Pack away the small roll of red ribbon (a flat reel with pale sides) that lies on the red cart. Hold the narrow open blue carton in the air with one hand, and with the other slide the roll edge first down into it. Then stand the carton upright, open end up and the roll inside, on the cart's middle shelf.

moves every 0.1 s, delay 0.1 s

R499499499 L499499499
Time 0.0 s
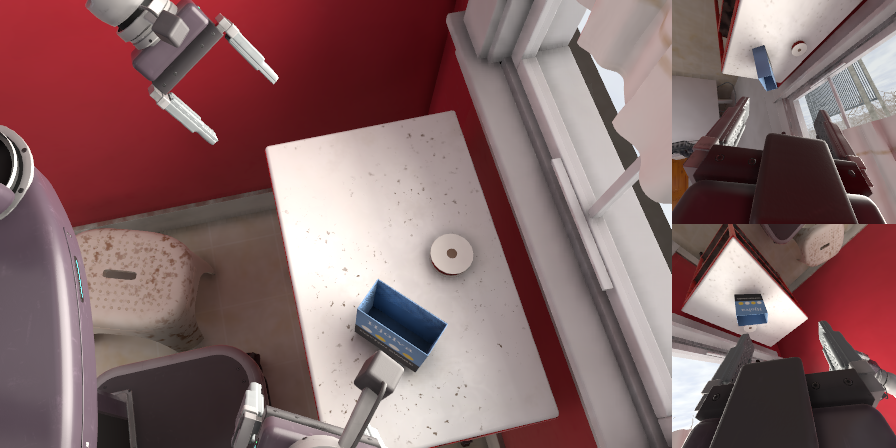C567 R490645266487591541407475526094e457536236 L469655358561573469573464559094e425546360

R499501499 L499500499
R499504499e500504500 L499504499e500504500
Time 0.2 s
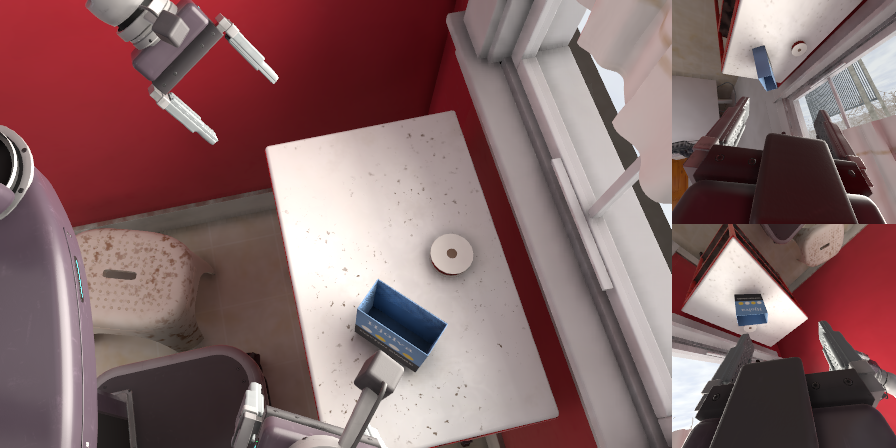C567 R490645266487591541407475526094e457536236 L469655358561573469573464559094e425546360

R499508499e499509500 L499508499e500509500
R499513499e499514500 L499513499e499514499
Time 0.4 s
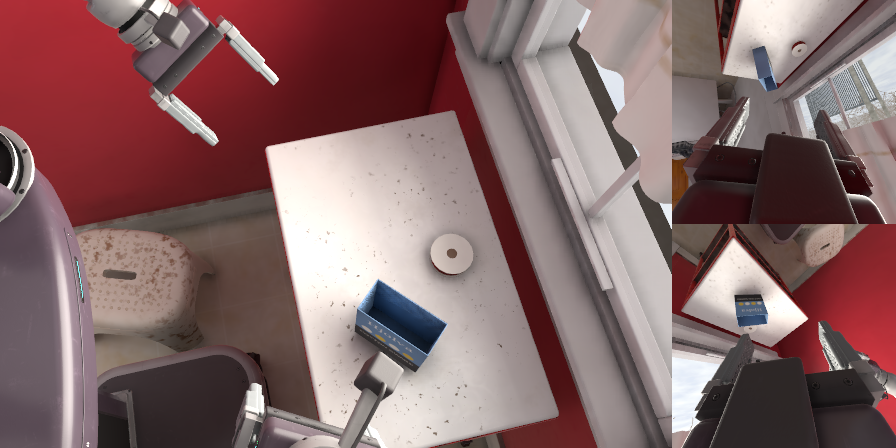C567 R490647266487591540407475526094e458537236 L469656358561573469573464558094e425547360

R499517500e499518500 L499517499e500518499
R499521500e500521500 L499520499e500521500
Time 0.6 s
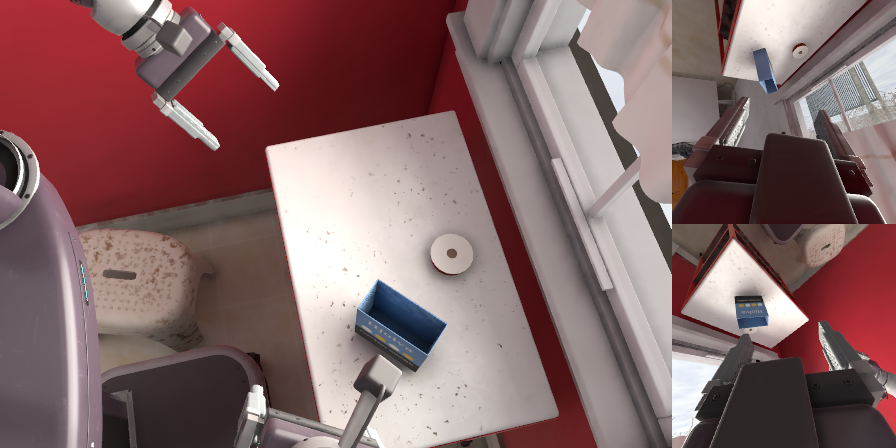C567 R490650266487591540407475526094e457540236 L469660358561573469573464558094e425549360

R499524499e502523500 L499524499e501524502
R499527499e504524500 L499527500e502526504
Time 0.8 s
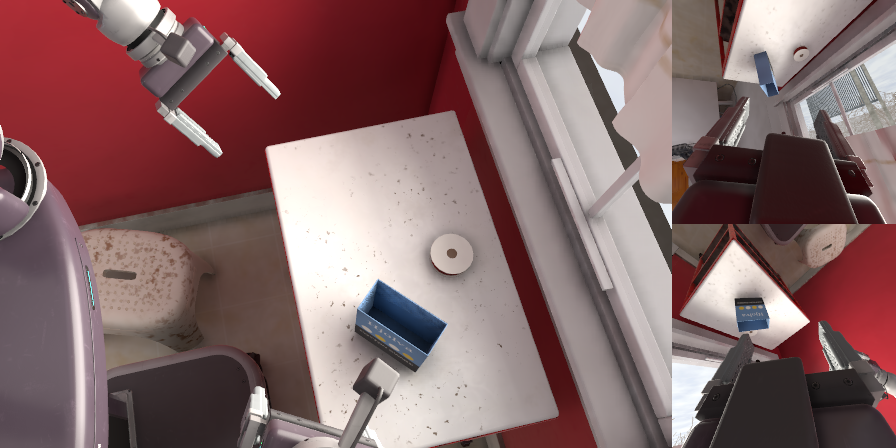C567 R490655266487591540407475526094e457544236 L469664358561573469573464558094e425554360

R500525499e503524500 L500525500e502525503
R499522499e500522500 L500521500e500522500
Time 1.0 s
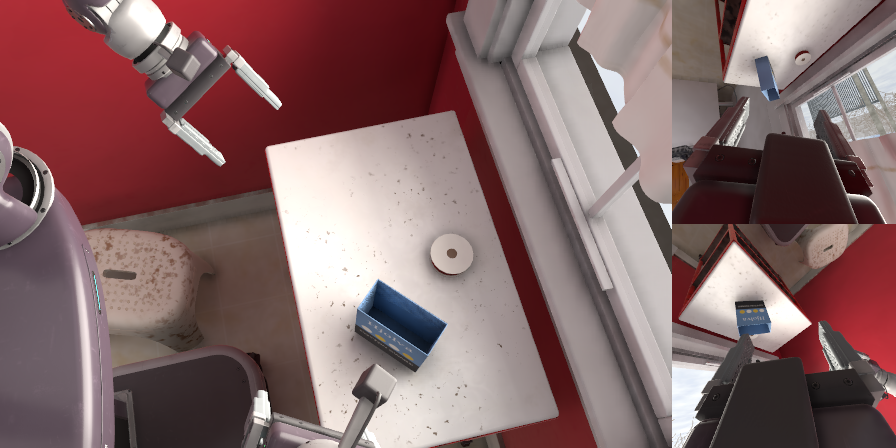C567 R490661266487591541407475526094e458549236 L469670358561573469573464558094e426559361

R499520499e499521500 L499520499e499521499
R498521499e499522500 L499521499e499522499
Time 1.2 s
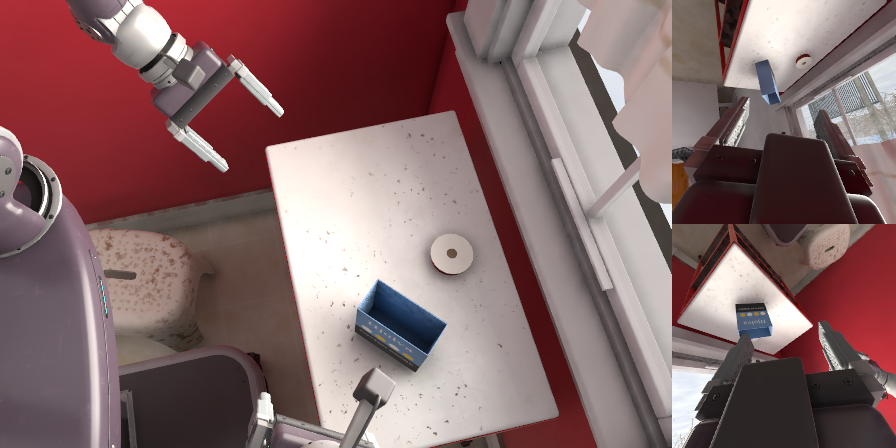C567 R490665266487591540407475526094e459554236 L469675358561573469573464558094e426564361

R499521499e499522500 L499521499e500522499
R499522499e500523500 L499521499e500522500
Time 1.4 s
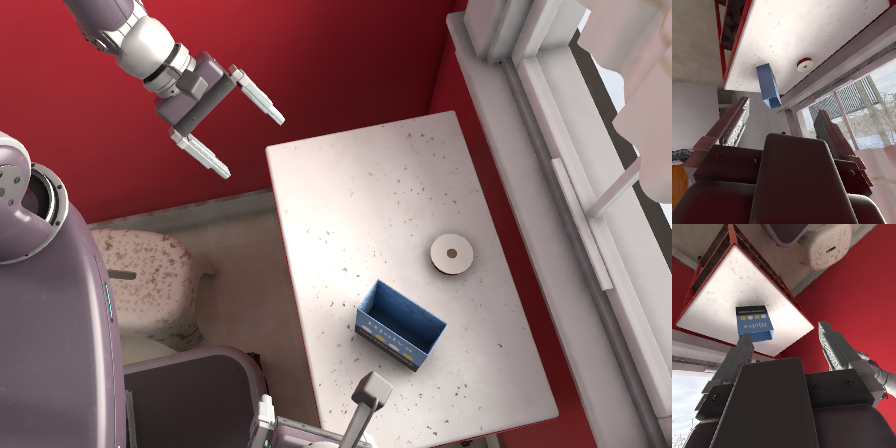C567 R489670266487591540407475526094e459559236 L469680358561573469573464558094e426569361

R499522500e500523500 L499522499e500523501
R499521500e499522500 L499521500e500522499
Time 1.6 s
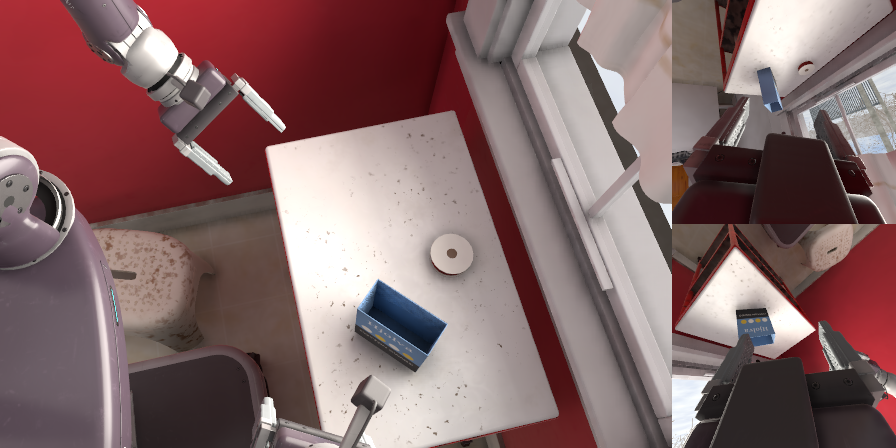C567 R489675266487591541407475526094e459563236 L469684358561573469573464558094e426574361

R499521499e500522500 L499521500e500522499
R499520499e500521500 L499520499e500521499
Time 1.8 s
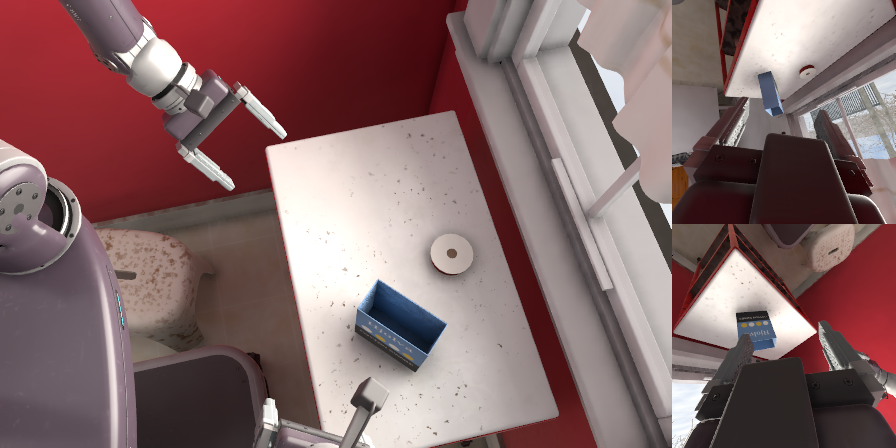C567 R490679266487591540407475526094e459568236 L469689358561573469573464558094e426578361

R499522499e501522500 L499522499e501522501
R500520499e500522500 L500520499e500521500
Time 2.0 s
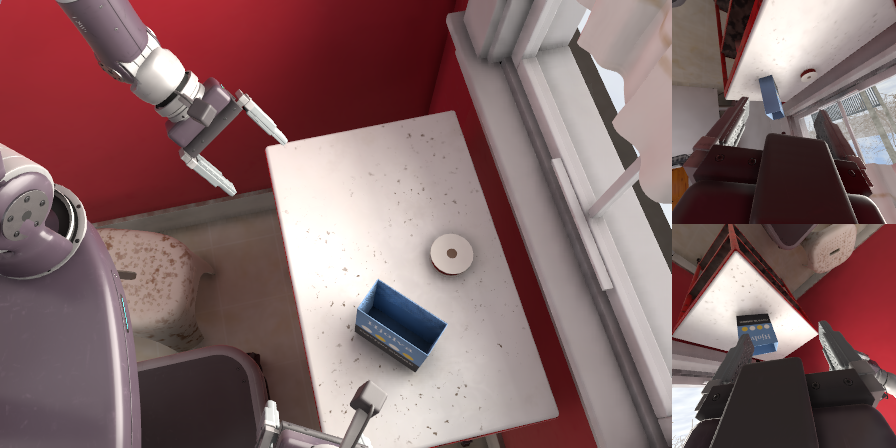C567 R489684266487591541407475526094e459572236 L469693358561573469573464558094e426583361

R500521499e500522500 L500521500e500522500
R499521499e500522500 L499521499e500522500
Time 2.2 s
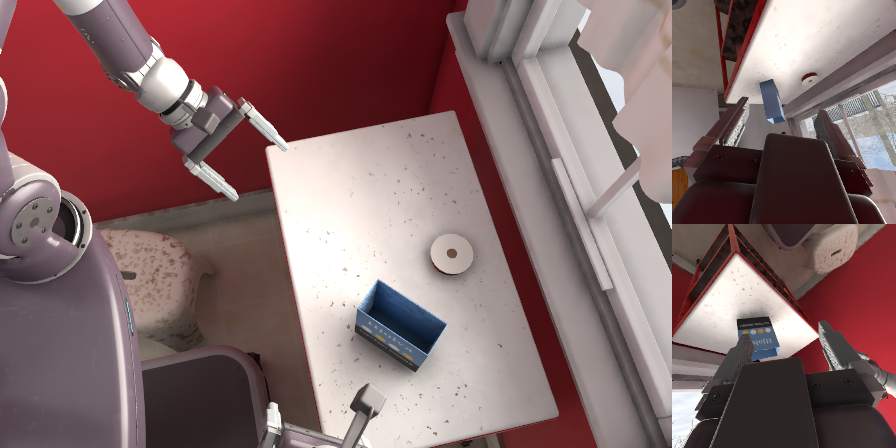C567 R490688266487591541407475526094e459577236 L469698358561573469573464559094e426587361

R498522499e500522500 L499522499e500522500
R499521500e500522500 L499521499e500522499
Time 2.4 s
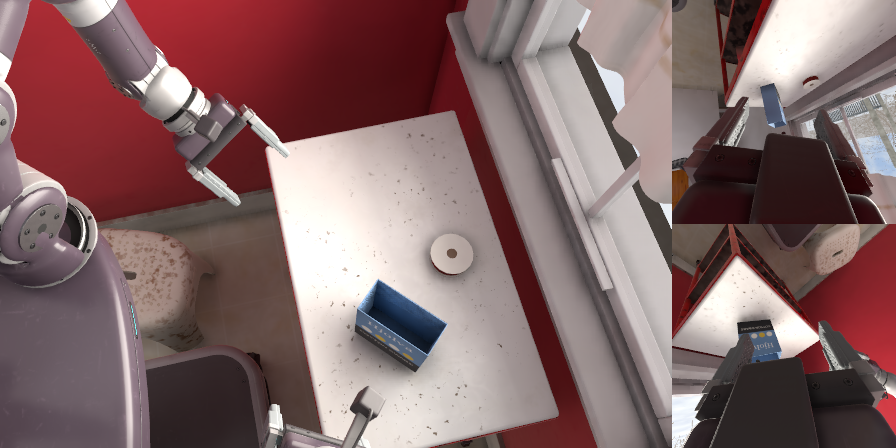C567 R490693266487591541407475526094e459582236 L469703358561573469573464559094e426592361

R500520500e499521500 L499519500e499520499
R499521499e499522500 L499520500e499521500
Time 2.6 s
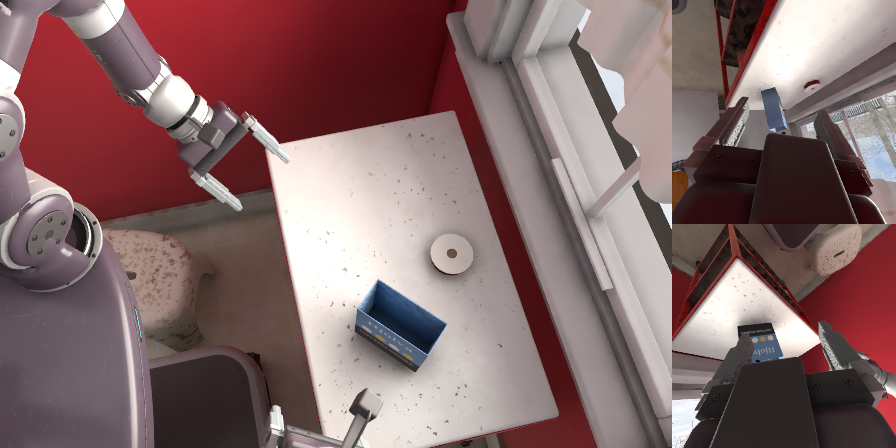C567 R490697266487591541407475526094e459586236 L469707358561573469573464558094e426597361

R499522499e500522500 L499522499e500522500
R499522499e500522500 L499522499e500523500
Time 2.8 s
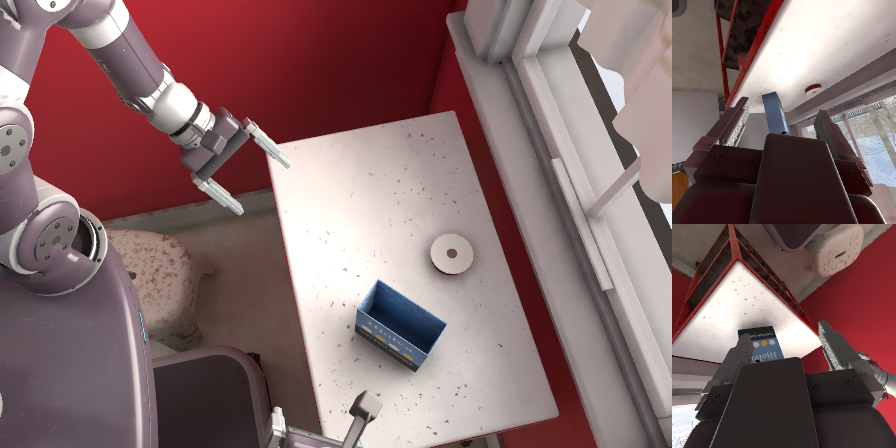C567 R489702266487591540407475526094e458591236 L469712358561573469573464558094e426601361

R499521499e500522500 L500521499e500522500
R499521499e499522500 L500520500e500521500
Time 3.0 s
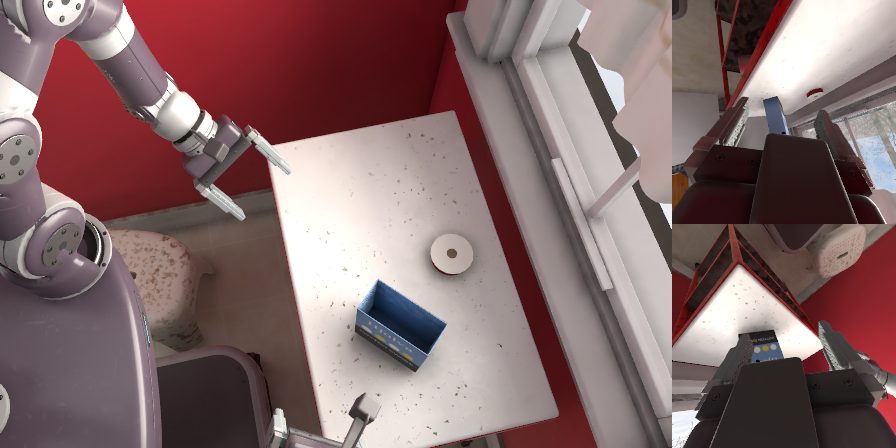C567 R490707266487591540407475526094e459595236 L469716358561573469573464558094e426606361

R499518500e498521500 L499518499e499519498
R500514500e495518499 L499514499e497516495
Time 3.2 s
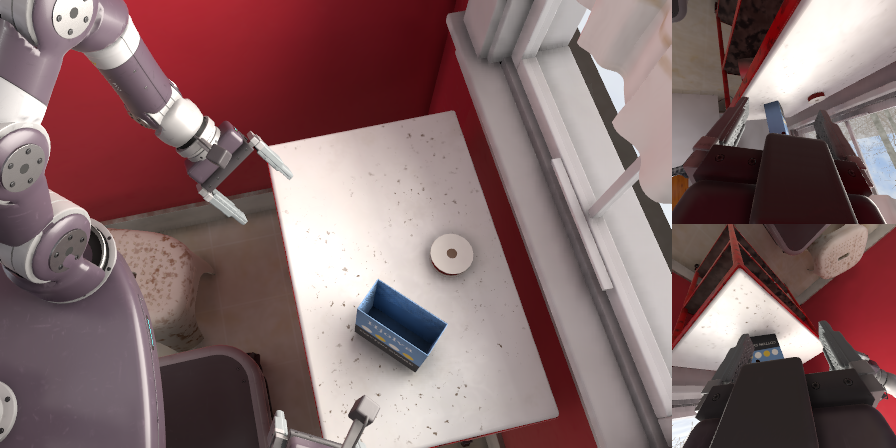C567 R489711266487591540407475526094e459600236 L469721358561573469573464558094e426610361

R500509499e496513499 L499509499e498512496
R499505499 L499505499
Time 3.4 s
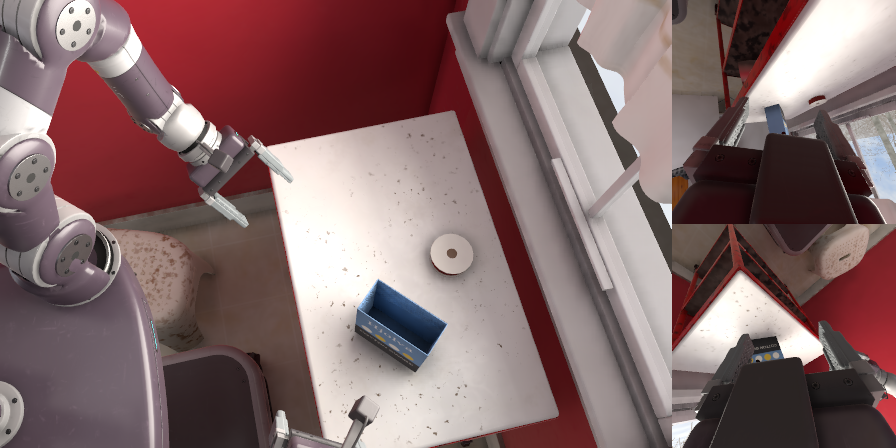C567 R490714266487591540407475526094e458604236 L469724358561573469573464559094e425614360

hold
hold
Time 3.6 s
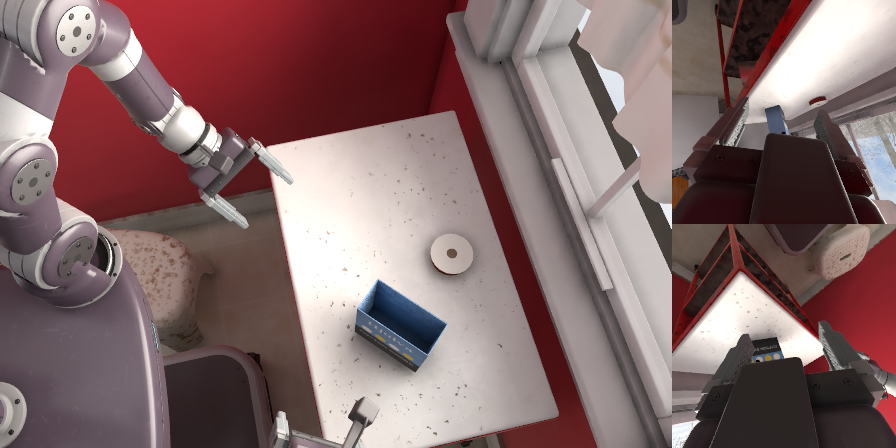C567 R490714266487591541407475526094e457606236 L469724358561573469573464559094e425615360

hold
hold
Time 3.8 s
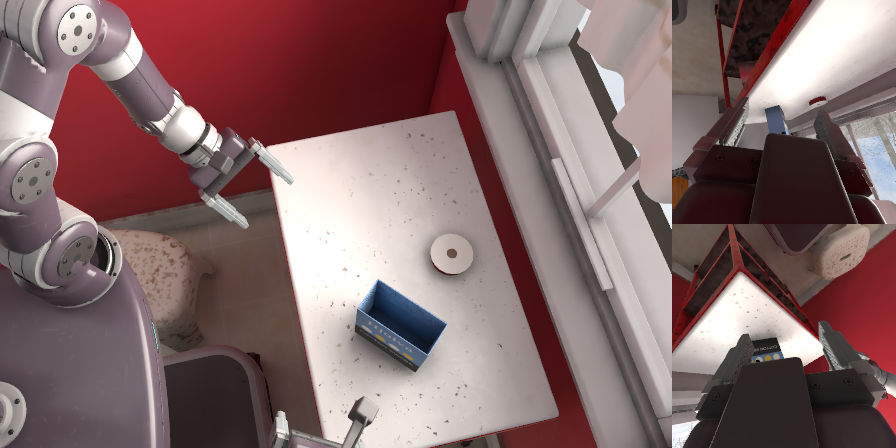C567 R489715266487591541407475526094e457605236 L469724358561573469573464559094e425615360

R500501500499499499500
R500501501497497497500 L499499500
R500501503494494495500 L498499501
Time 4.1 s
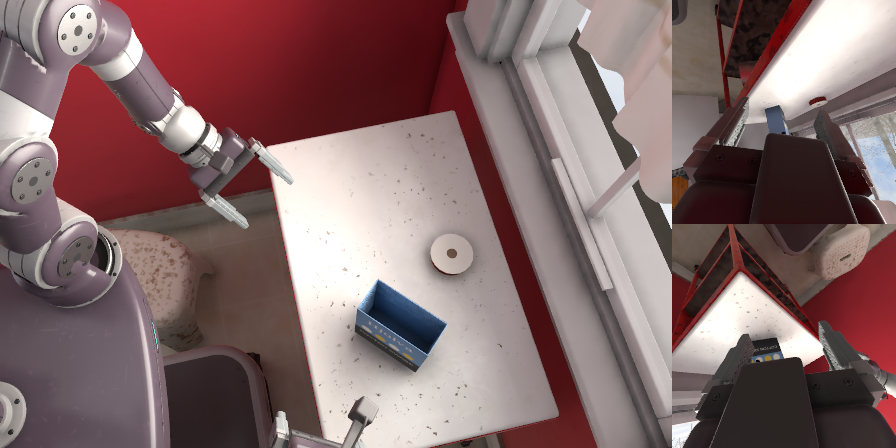C567 R490715266487591540406476526094e457605236 L469724358561573469573464559094e425615360

R500502505491491493500 L497499502
R501504508489488489500 L496499503
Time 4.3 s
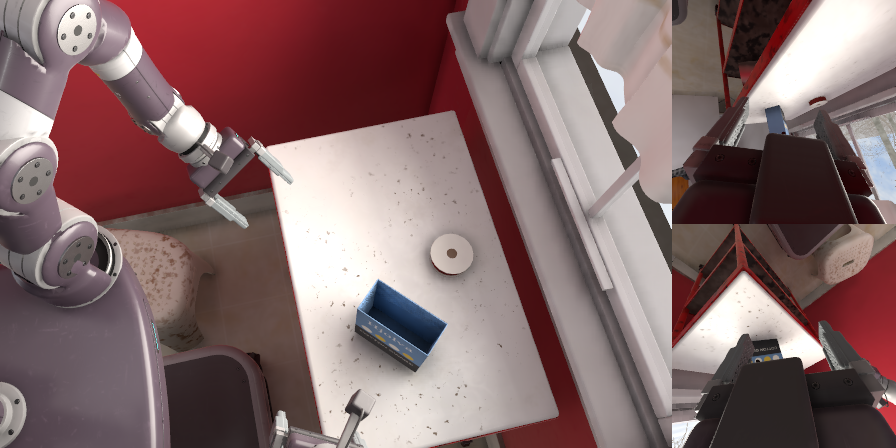C567 R490715267489593536405480523094e456605238 L469724358561573469573464558094e425615360

R502504511488486485500 L496499504
R503504515490484481500 L495498504
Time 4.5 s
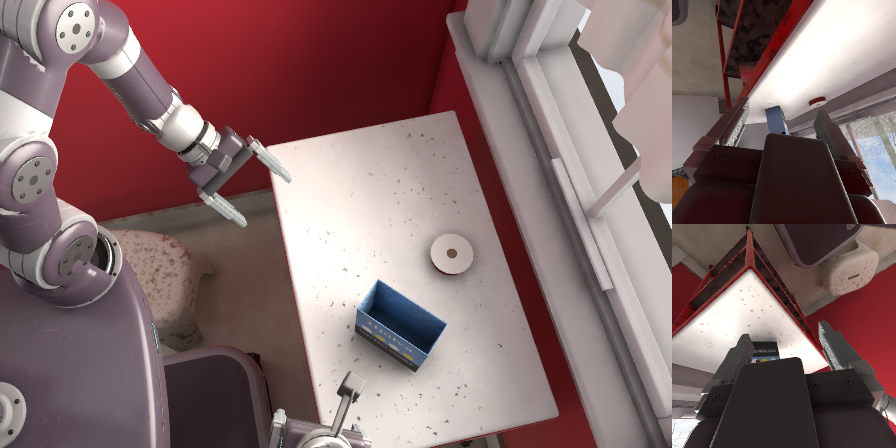C567 R490716268493596528402488516094e455605240 L468724359561573469573464559094e424615360

R505503518493483478500 L495498505
R506504522498484476500 L495498505
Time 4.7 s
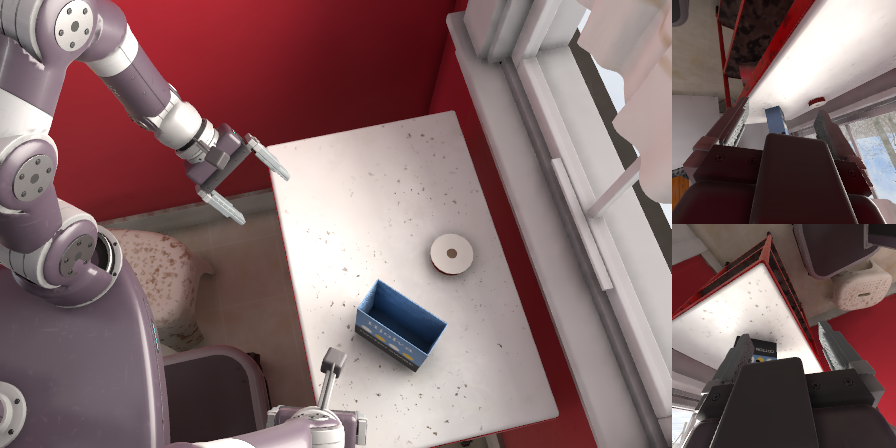C567 R491717271503598519400502505094e452604243 L468724360561573469573464558094e424615361

R506502525502485476500 L496498504
R504501520504489481500 L497498503
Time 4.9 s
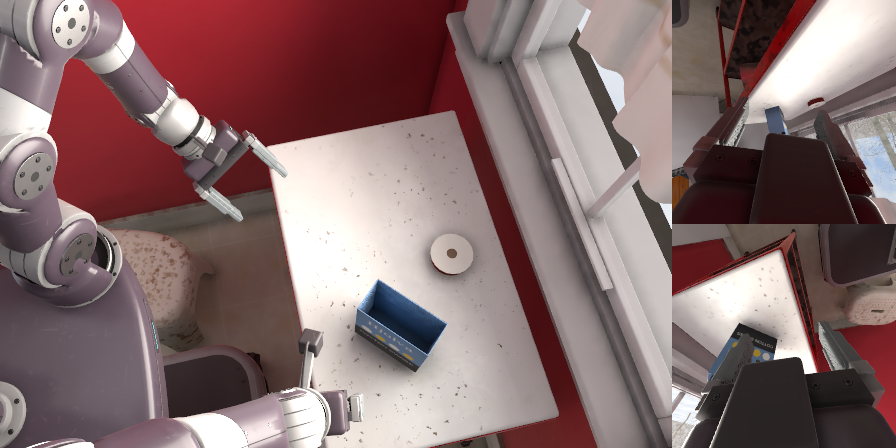C567 R492718276517597518402519492094e450604246 L467724361561573469573464559094e423615361

R502499513505493487500 L497499501
R502499509505495490500 L498499500
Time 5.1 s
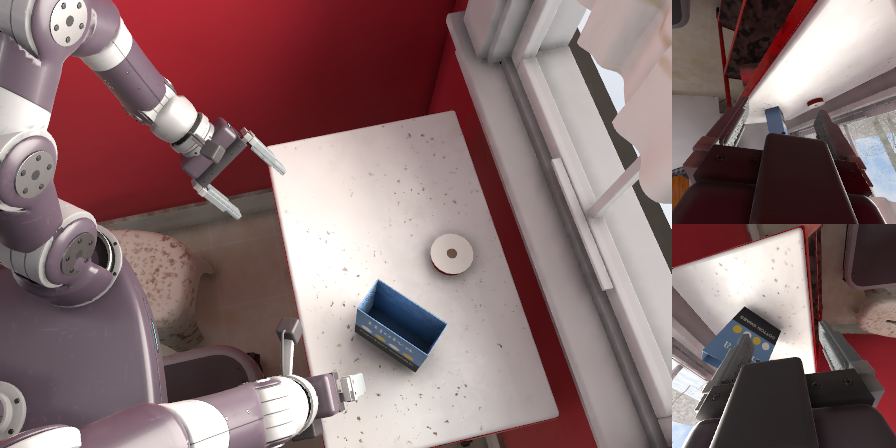C567 R494719281529593522407533484094e447605247 L466724362561573469573464559094e422615362

R502500508504495490500 L498498500
R502501508503495491500 L498499502
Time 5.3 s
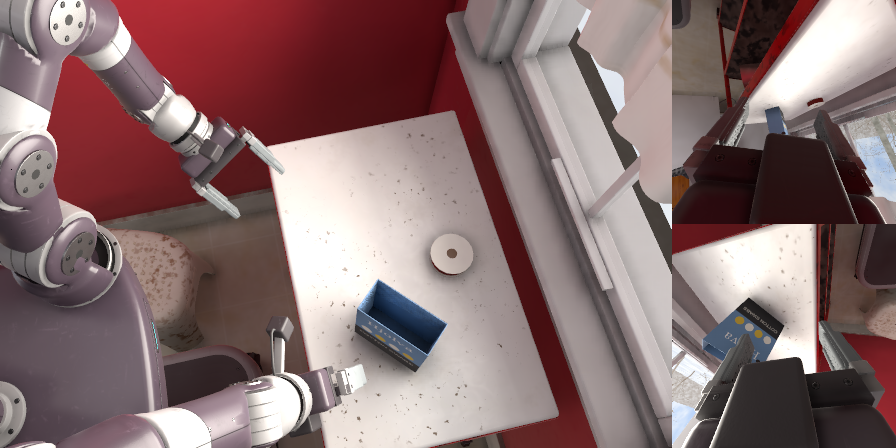C567 R494719283535590527410541482094e442609244 L465723362561573469573464558094e422615362

R502501511504495490500e496507501 L498499502
R503501520508492483500e508503512 L498499503e499500499
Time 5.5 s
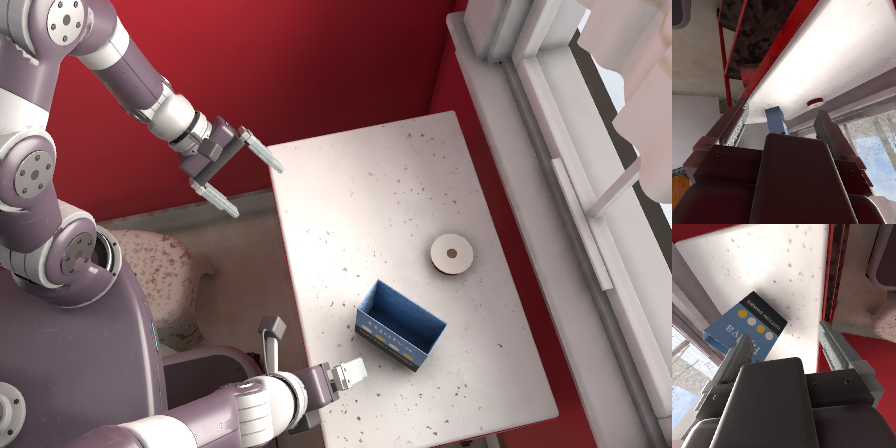C567 R495719285541587529414547479094e439613243 L465723362561573469573464558094e422615362

R503501529510488477500e515507522 L497498504e497501500
R503501530506488474500 L495498505e497499503
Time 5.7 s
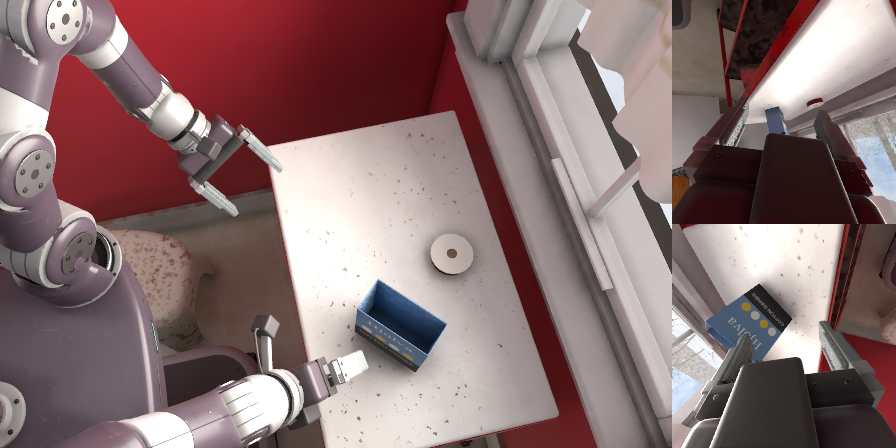C567 R496719288548580535421557478094e440613245 L465723363561573469573464558094e421615362

R504501526501490474500 L495498504
R504502523494493476500 L495498504
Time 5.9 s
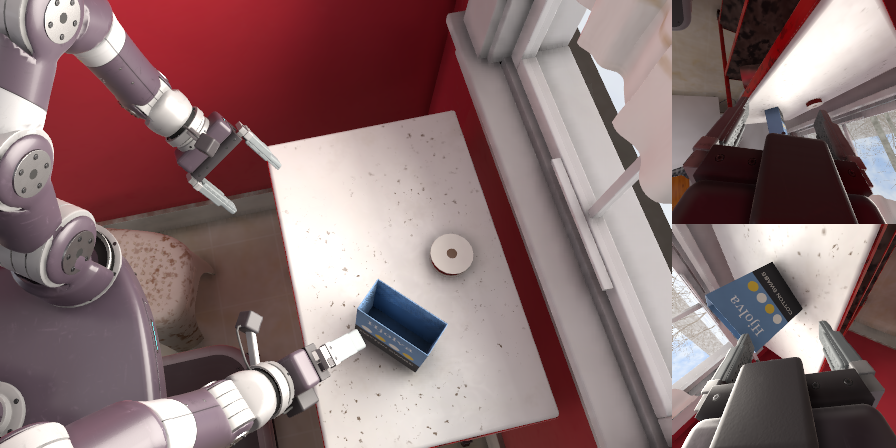C567 R497719295558568544435572474094e443616250 L464723364561573469573464558094e421615362

R504502520487496478500 L496498504
R503503517481500482500 L496498505
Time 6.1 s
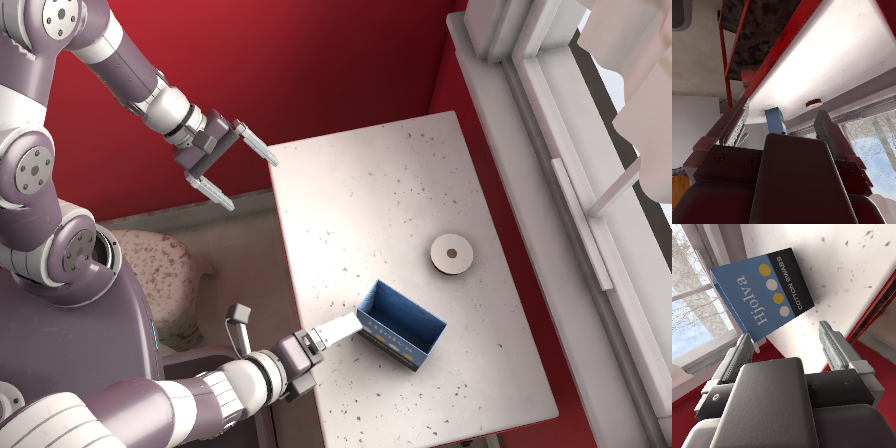C567 R498720300567559546450581469094e444620256 L463723365561573469573464559094e420614363

R502504514476502486500 L496498505
R501505513472504491500 L495498504
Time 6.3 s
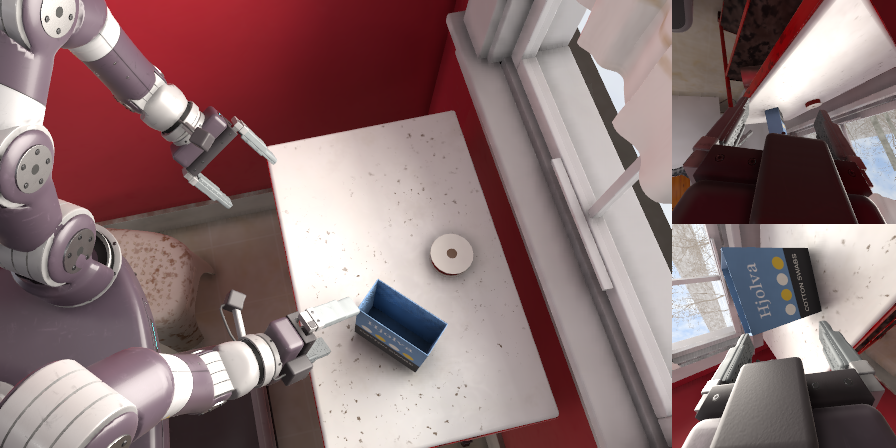C567 R499720304574555538462582457094e444623263 L462722366561573469573464559094e419614363

R501505512470506495500 L495498504
R501505513469507498500 L495498504
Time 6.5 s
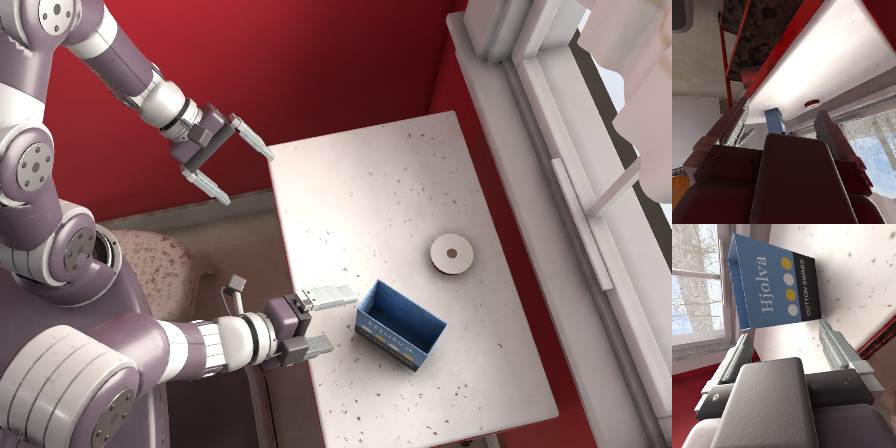C567 R499721307579555525466575443094e443624271 L461722367561573469573464559094e419614364

R501505513469508499500 L496498504
R500505515469509500500 L496498504
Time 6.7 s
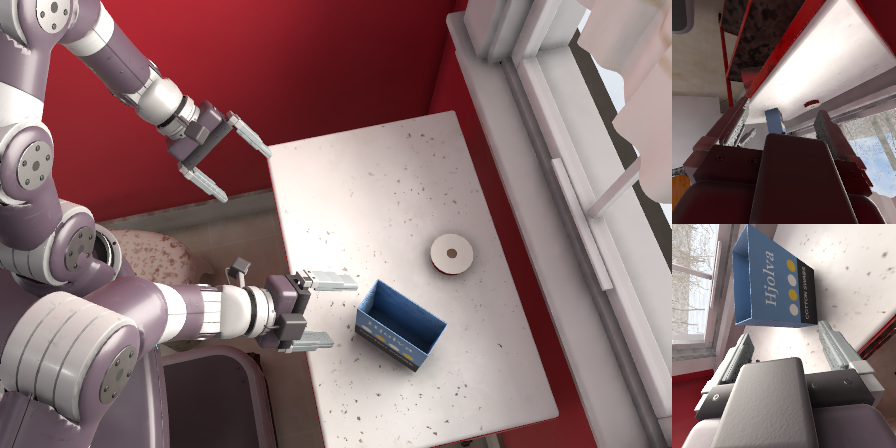C567 R500722310581558509464561429094e442625278 L460722368561573469573464559094e418614364

R500505515470510501500 L496498504
R499504515472510502500 L496498504
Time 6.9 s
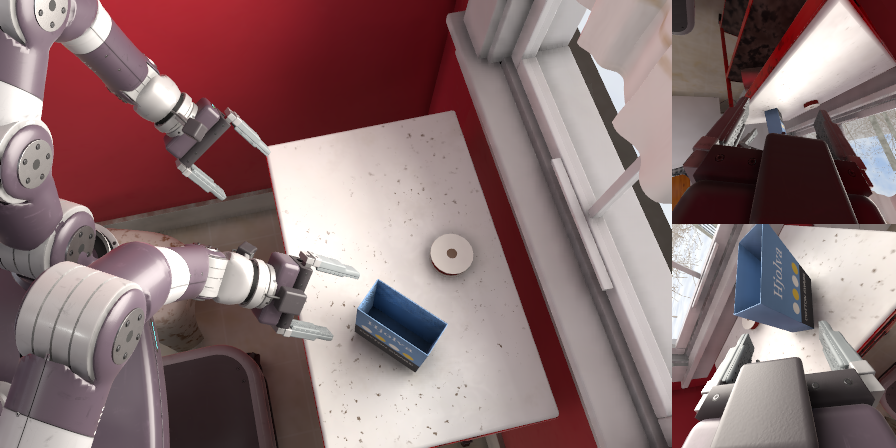C567 R500723312582558495461548421094e442629287 L459722369561573469573464559094e417614364

R499504514474509503500 L496498503
R499503512478507503500 L496498502
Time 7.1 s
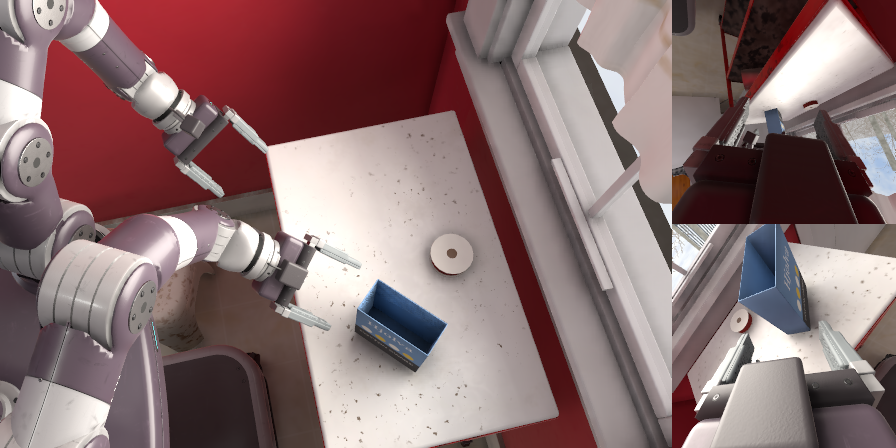C567 R500724317579555472453526416094e442636294 L458721371561573469573464559094e417614365

R500502508484506502500 L497498501
R500501505489504501500 L498498501
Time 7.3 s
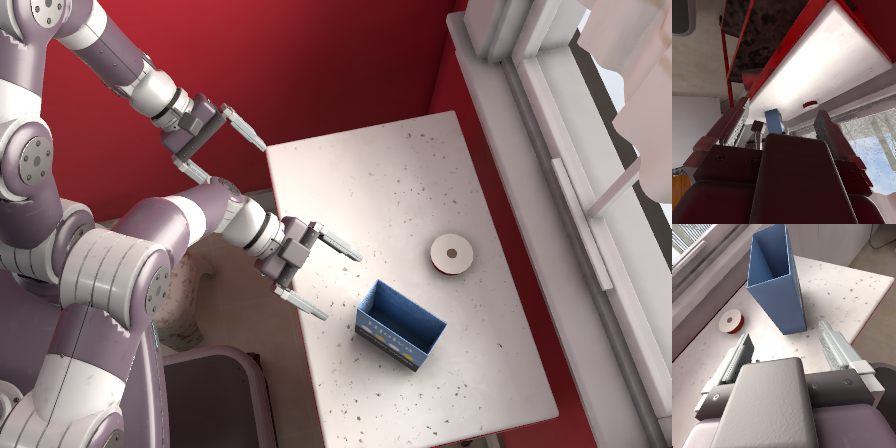C567 R500725320576551459447510416094e443643299 L458721371561573469573464559094e416614365

R500500502494502501500
hold
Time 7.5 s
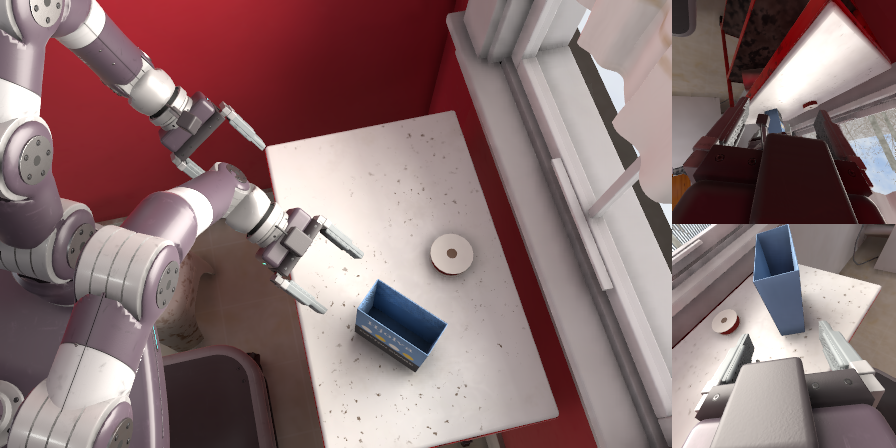C567 R500725321574548453444504417094e443649302 L457721372561573469573464559094e416614365

R499499499
hold
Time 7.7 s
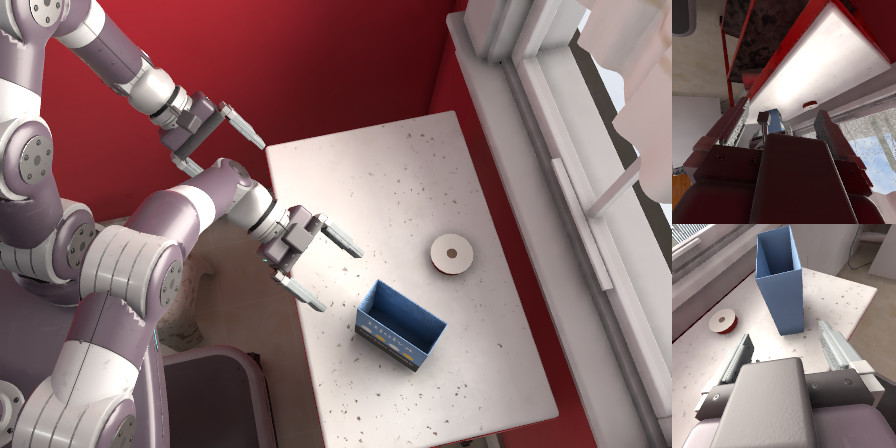C567 R500725321573547450443500418094e444650302 L457721372561573469573464559094e416614365

hold
hold
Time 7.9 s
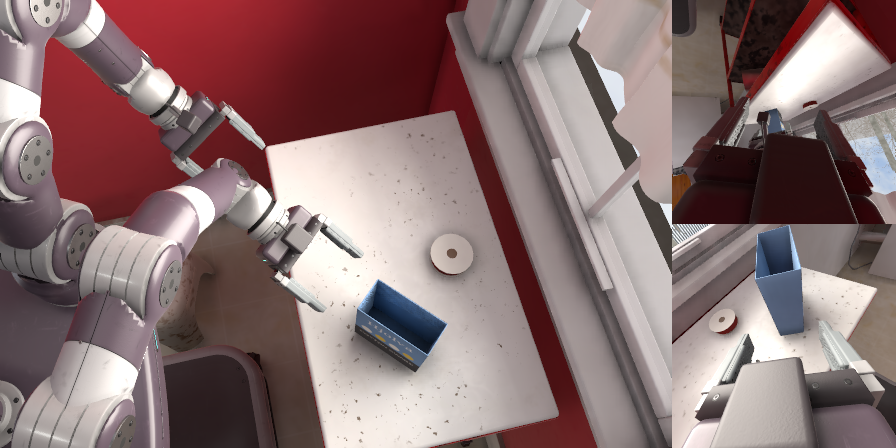C567 R500725321573547450443500418094e444650302 L457721372561573469573464559094e416614365

hold
R500499499 L499499498
R500498499
hold
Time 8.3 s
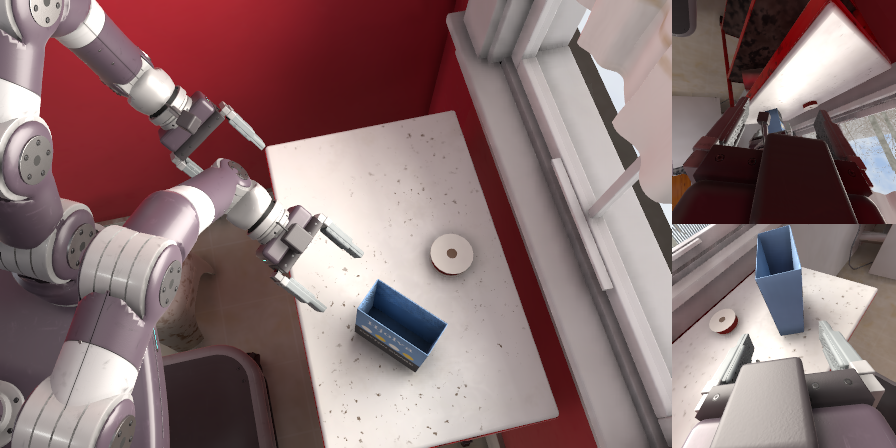C567 R500725321573547450443500417094e443650302 L457721372561573469573464559094e416614365

hold
R500499498500500500481
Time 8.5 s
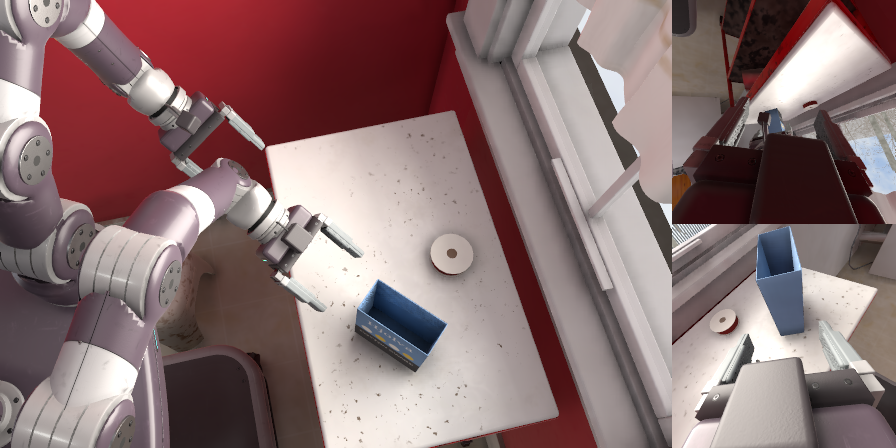C567 R500725321573547450443501417094e444649302 L457721372561573469573464559094e416614365

R503500495
R508500491
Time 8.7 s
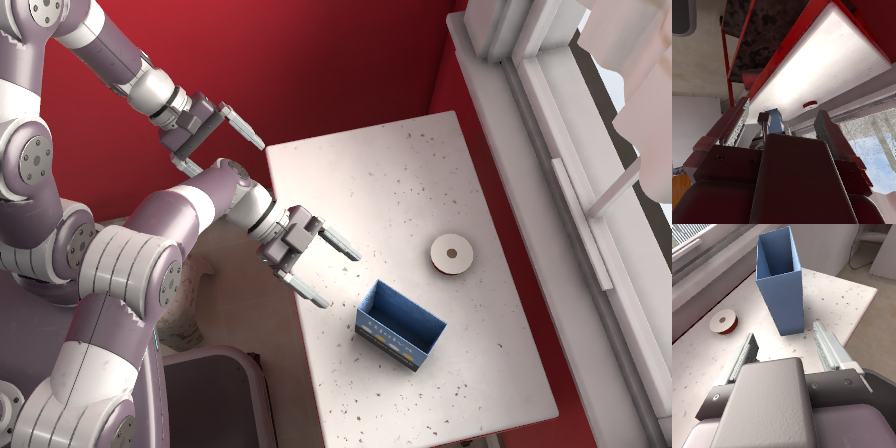C567 R500725321573547450444500417075e444649302 L457721372561573469573464559094e416614365

R515501484499500499500
R521503479
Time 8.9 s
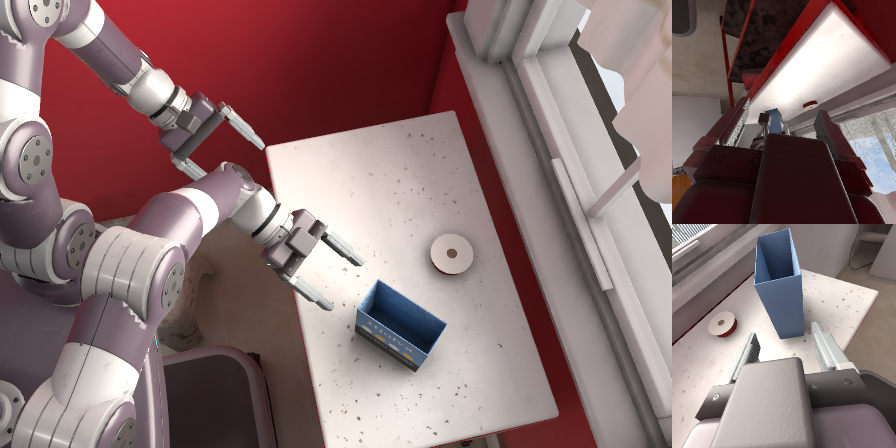C567 R502725319573547450444500417075e445649302 L457721372561573469573464559094e416614365

R524505478
R524508479
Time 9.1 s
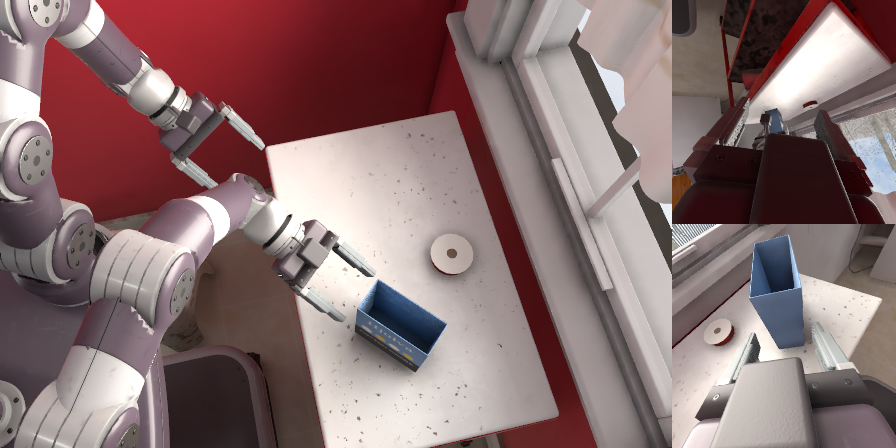C567 R507726315573546450443500418075e447648300 L457721372561573469573464559094e416614365

R522509482
R517509487
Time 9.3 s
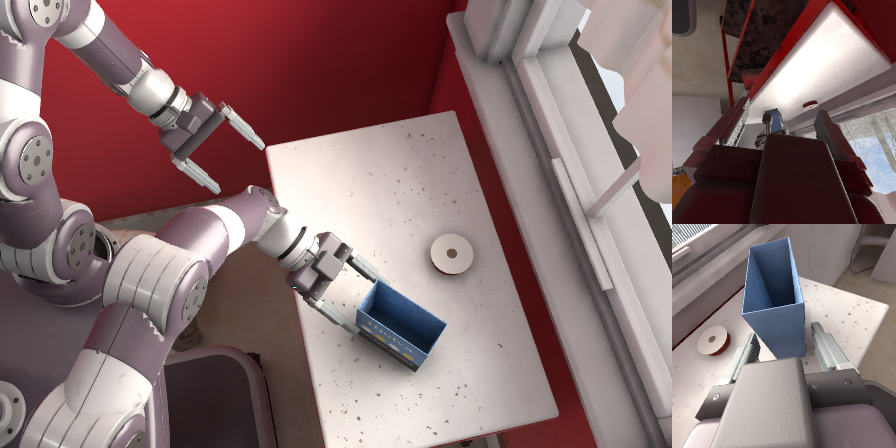C567 R512728310573546450443500418075e451648299 L457721372561573469573464559094e416614365

R512507490
R509505493
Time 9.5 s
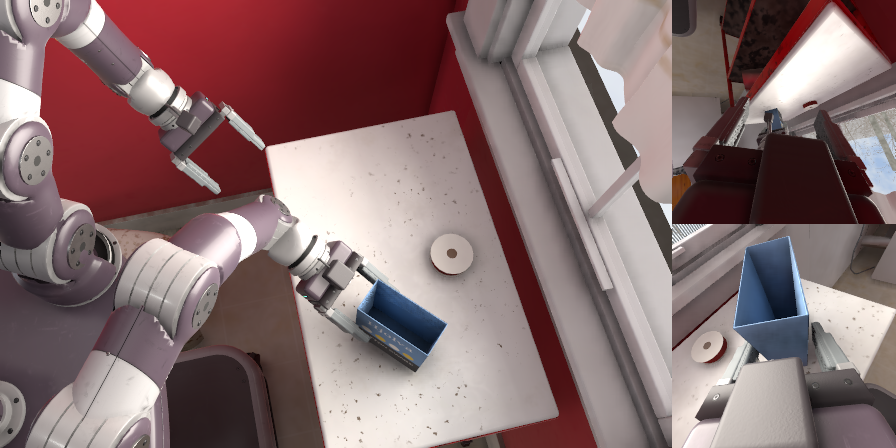C567 R515730308573546450443500418075e454649298 L457721372561573469573464559094e416614365

R506503495
R503502497
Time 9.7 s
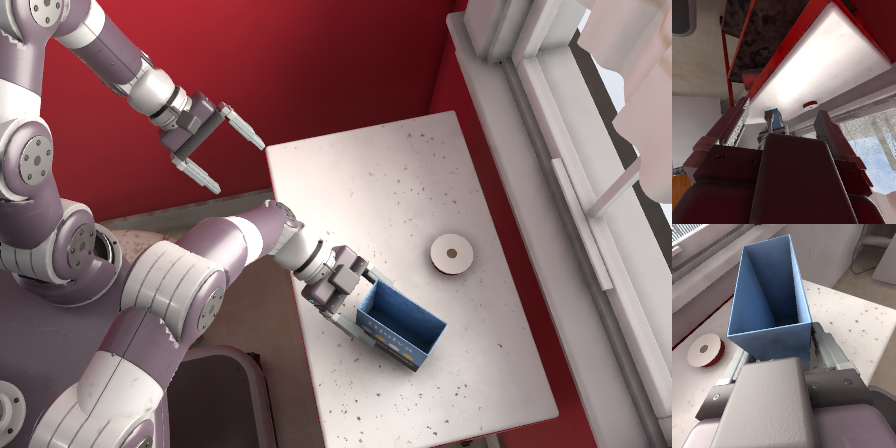C567 R517731307573546450443500418075e455650297 L457721372561573469573464559094e416614365

hold
hold
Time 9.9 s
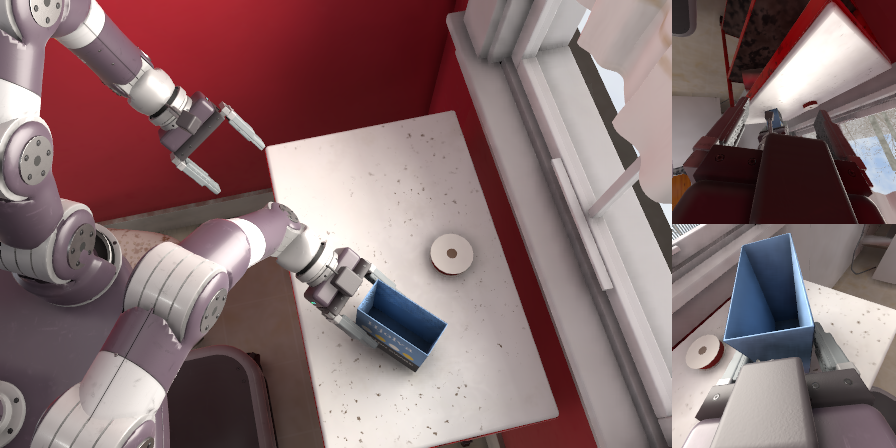C567 R518732306573546450443500417075e456650297 L457721372561573469573464559094e416614365

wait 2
R498498499500500500496
R497498500
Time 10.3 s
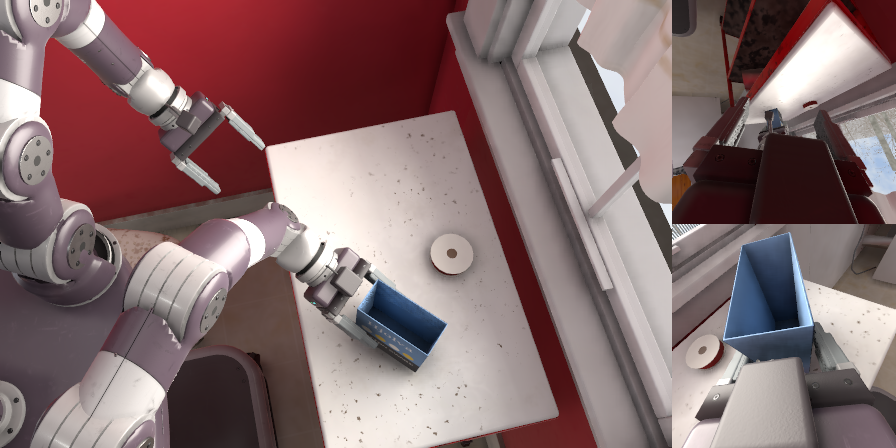C567 R518732307573546450444500417075e456650297 L457721372561573469573464559094e416614365

R498499500500500500496
hold
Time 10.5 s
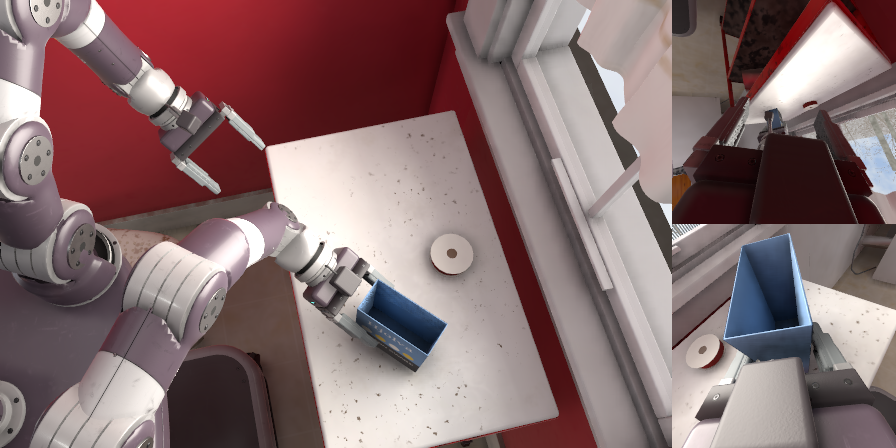C567 R517731307573546450444500417071e455650297 L457721372561573469573464559094e416614365

R499499499500500500496
R499499499
